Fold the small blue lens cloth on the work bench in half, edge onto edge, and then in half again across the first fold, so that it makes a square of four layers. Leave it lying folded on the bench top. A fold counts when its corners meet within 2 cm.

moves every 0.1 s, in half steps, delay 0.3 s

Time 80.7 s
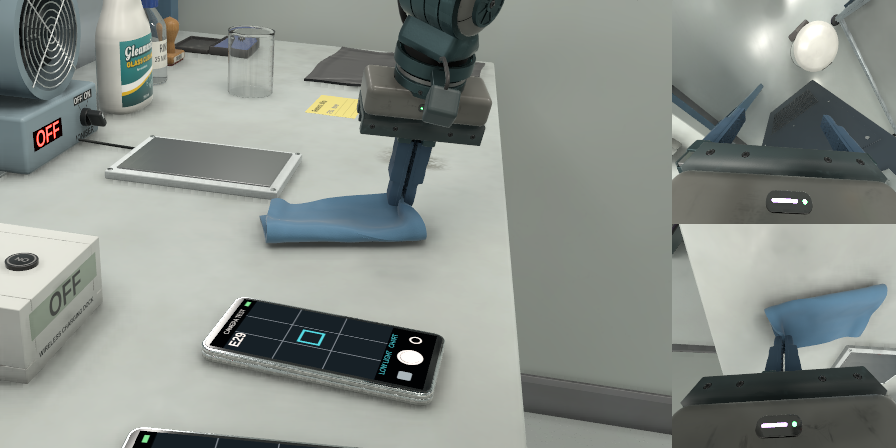C524 R522572427492598519401493492003e587466462 L564557182500600500558500418110e638505234

hold
R502498501
hold
hold
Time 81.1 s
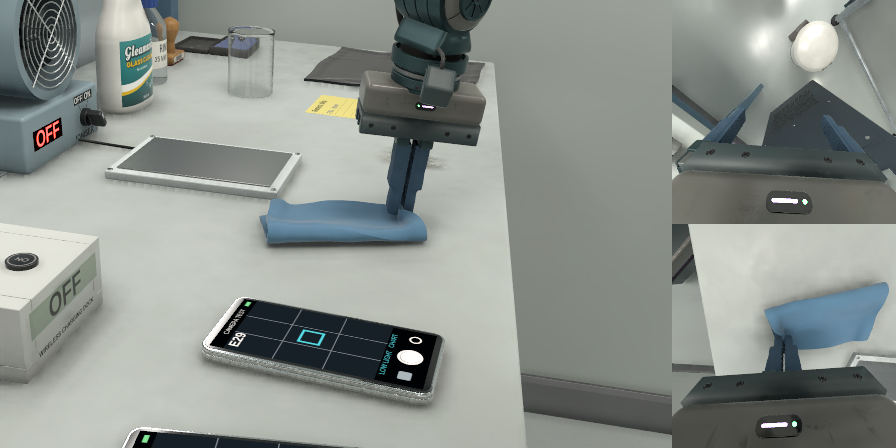C524 R522575427493600503400493493003e586462463 L564557182500600500558500418110e638505234

R507496500500500500528
R512496501
R512494501
R510492502
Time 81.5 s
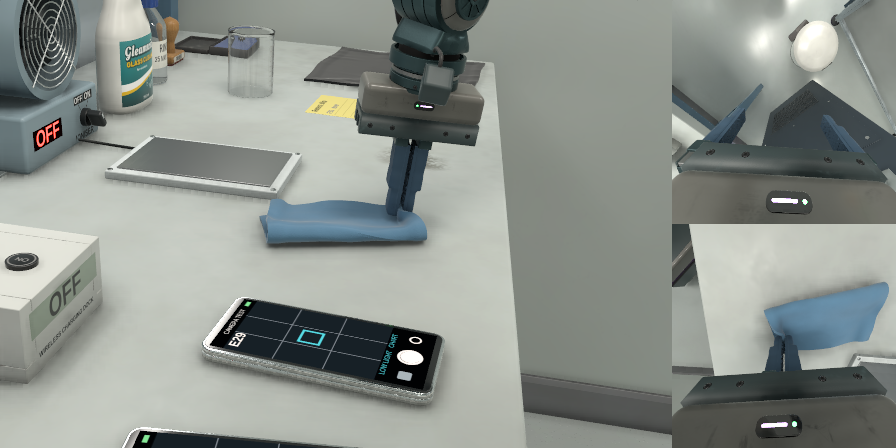C524 R522575427493600503400493493003e586462463 L564557182500600500558500418110e638505234

R509484501501498496500
R507474500500496490500
R500466497498492482500
R491460496498488479500
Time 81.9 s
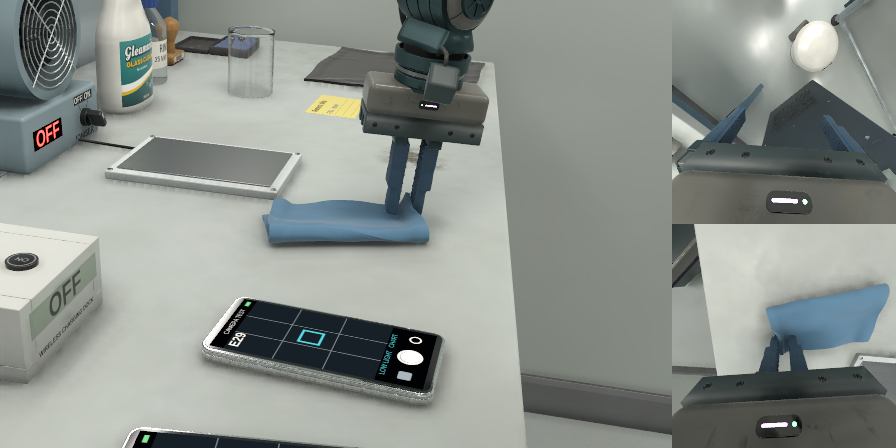C524 R524574428493600503400493493031e585459463 L564557182500600500558500418110e638505234

R470458491498488479500
R450456487498490482500
R426458480499494487500
R405460475
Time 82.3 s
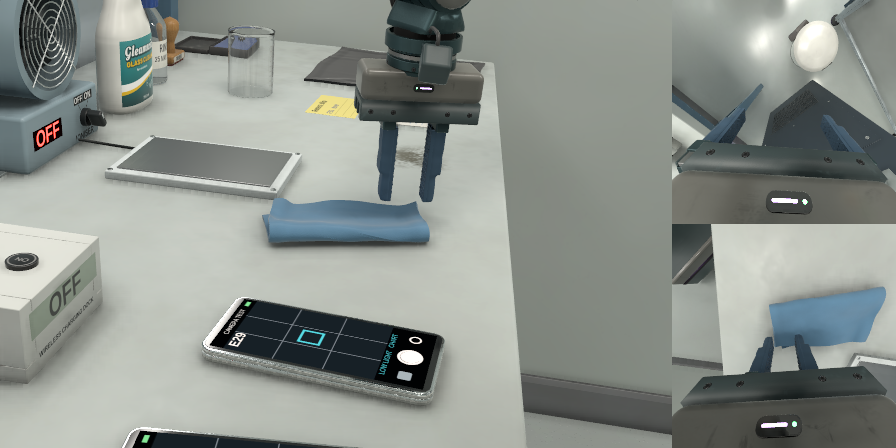C524 R523570427501600502401502489031e581456462 L564557182500600500558500418110e638505234

R390466472
R386470471
R397478472
R417482476
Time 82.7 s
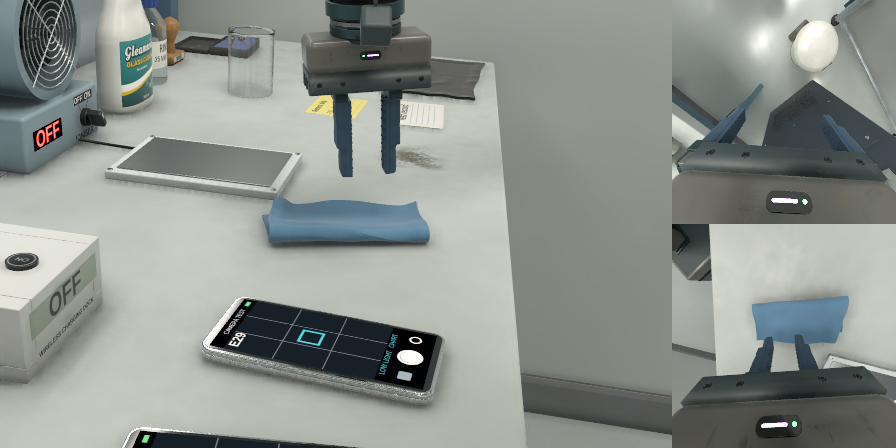C524 R509562424510599501402510485031e579474455 L564557182500600500558500418110e638505234

R450490484
hold
hold
hold
